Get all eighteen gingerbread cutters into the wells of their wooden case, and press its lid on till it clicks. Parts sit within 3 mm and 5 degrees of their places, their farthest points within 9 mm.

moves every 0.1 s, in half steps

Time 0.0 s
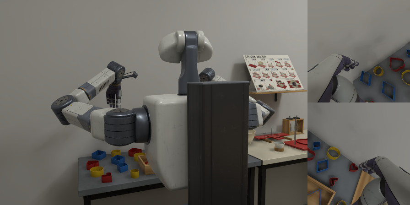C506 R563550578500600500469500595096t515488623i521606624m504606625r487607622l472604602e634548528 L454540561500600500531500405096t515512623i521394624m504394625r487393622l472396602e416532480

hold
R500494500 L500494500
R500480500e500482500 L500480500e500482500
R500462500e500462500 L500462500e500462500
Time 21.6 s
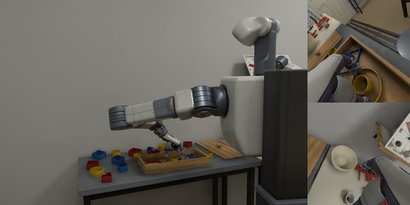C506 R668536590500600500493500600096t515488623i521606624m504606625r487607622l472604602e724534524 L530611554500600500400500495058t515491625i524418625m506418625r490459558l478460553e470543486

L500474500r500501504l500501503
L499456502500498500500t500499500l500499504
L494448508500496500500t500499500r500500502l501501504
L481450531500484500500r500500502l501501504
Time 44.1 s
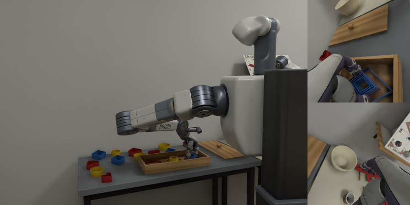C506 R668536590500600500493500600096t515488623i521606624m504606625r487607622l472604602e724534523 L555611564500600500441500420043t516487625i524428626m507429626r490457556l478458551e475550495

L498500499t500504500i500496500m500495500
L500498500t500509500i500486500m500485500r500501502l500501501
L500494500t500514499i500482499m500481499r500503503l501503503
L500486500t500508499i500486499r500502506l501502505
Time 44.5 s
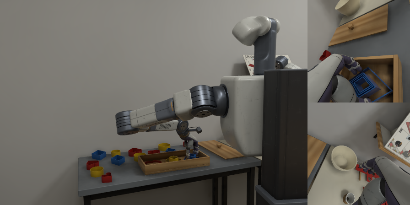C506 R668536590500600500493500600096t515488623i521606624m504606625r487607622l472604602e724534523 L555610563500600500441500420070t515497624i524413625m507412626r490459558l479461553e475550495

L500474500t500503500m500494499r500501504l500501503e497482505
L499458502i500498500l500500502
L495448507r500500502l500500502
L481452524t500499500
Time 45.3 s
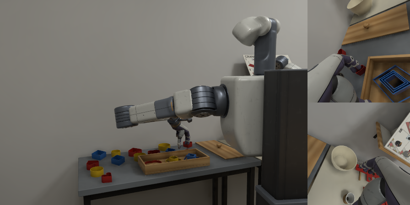C506 R668536590500600500493500600096t515488623i521606624m504606625r487607622l472604602e724534523 L543600578500600500442499419074t515497624i524409625m507409625r490459565l479461559e474543497

L425520591500496500500l500500501
L427522588
L437522578502496501500
L455516554
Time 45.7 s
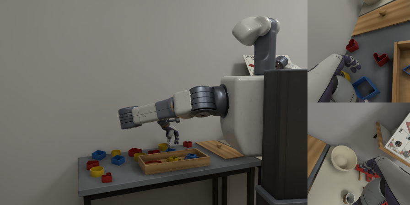C506 R668536590500600500493500600096t515488623i521606624m504606625r487607622l472604602e724534523 L529604595500600499444499417074t515497624i524409625m507409625r490459566l479461559e478545503

L474512531
L490506510
hold
L500500500
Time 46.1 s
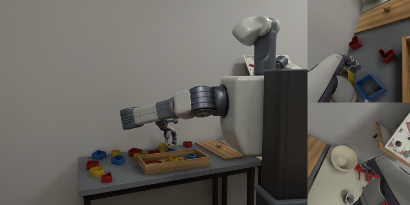C506 R668536590500600500493500600096t515488623i521606624m504606625r487607622l472604602e724534523 L527605597500600500444500417074t515497624i524409625m507409625r490459566l479461559e479546504

hold
hold
L500512500t500495500i500507500m499505500
L500526500e503504502
L500538500t500495500i500506500m500505500e505508503
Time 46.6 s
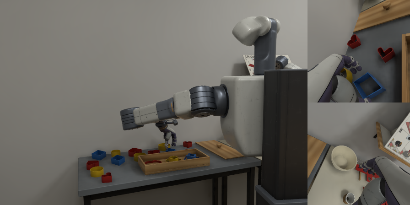C506 R668536590500600500493500600096t515488623i521606624m504606625r487607622l472604602e724534523 L527608597499600500444499417064t516493624i524415625m506413625r490459566l479461559e479547505

L502538501t500495500i500506500m500505500
L500532500t499495500i500506500m500505500
L500522500t499495500i500506500m500505500
L500510500t500496500i500505500m500505500
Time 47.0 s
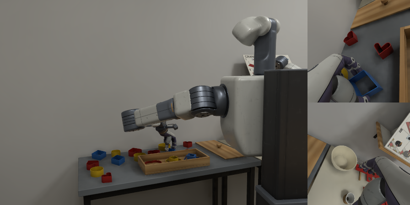C506 R668536590500600500493500600096t515488623i521606624m504606625r487607622l472604602e724534523 L527614597499600500444500417053t515488624i524421625m506419625r490459566l479461559e480549505

L500506500t500496500i500505500m500505500
Lt500501500i500499500m500505500
Lt500499500i499500500m501500500
Lt501494500i499502500m500501500l500500499
Lt501489499i499505500m500502499r500500497l501500497
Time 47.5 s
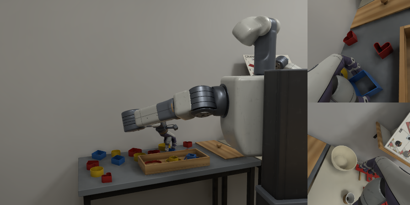C506 R668536590500600500493500600096t515488623i521606624m504606625r487607622l472604602e724534523 L527614597499600500444500417051t515488624i524422625m507422625r490459566l479461559e480549505

Lm499503499
L500494500i500505499m500505499r500500497l501499497
L500480500i500506499r500500497l501500497
L500458500l500500498
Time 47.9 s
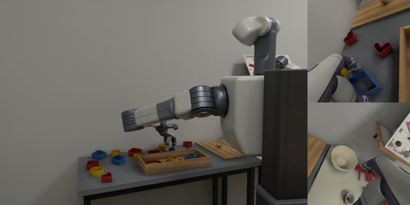C506 R668536590500600500493500600096t515488623i521606624m504606625r487607622l472604602e724534523 L527613597499600500444499417049t515487624i524423625m506422625r490460562l479461555e480549505

L501438498r500500497l500500498
L512428486
L528430466r500499497l500499498
L547446443
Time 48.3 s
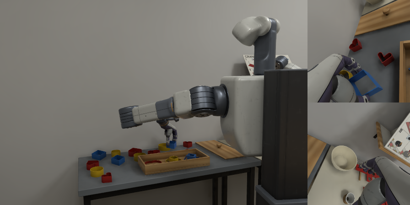C506 R668536590500600500493500600096t515488623i521606624m504606625r487607622l472604602e724534523 L530600594499600500444500417049t515487624i524423625m507422625r491459559l479460553e477544503

L563470422
L573492409498502499500r499499498l500499499e482490470
L576508404e485498473
L573512409e493502483
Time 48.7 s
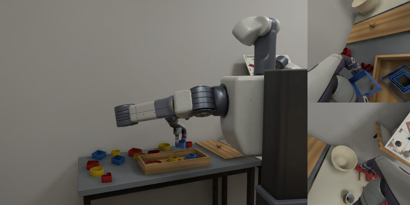C506 R668536590500600500493500600096t515488623i521606624m504606625r487607622l472604602e724534523 L543596578499600500443500418049t515487624i524423625m507422625r490458556l478459552e474542497

L569514414
L553510434
L534508458
L516506480
